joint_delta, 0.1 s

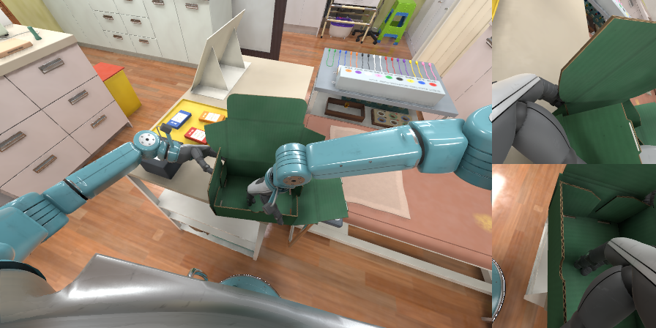R joints 95 14 -115 106 72 -52 45, 355 4 41, -29 -27 -92, 50 78 -39, 96, tips 16 -12 122, 21 106 124, 5 106 126. L joints 28 47 -34 89 112 -56 32, 452 158 90, -36 -92 -15, -82 24 53, 96, tips 16 7 123, 21 -106 124, 4 -109 125. Torso joints 287. Base. Head 12 54. Camera 147 15 552, 57 12 -81, 21 -98 0

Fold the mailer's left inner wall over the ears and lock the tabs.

R492495496483521499478500t498502500i500500500m500507500 L465503516516522527487500t501500500i500500500m500503501 B500500500
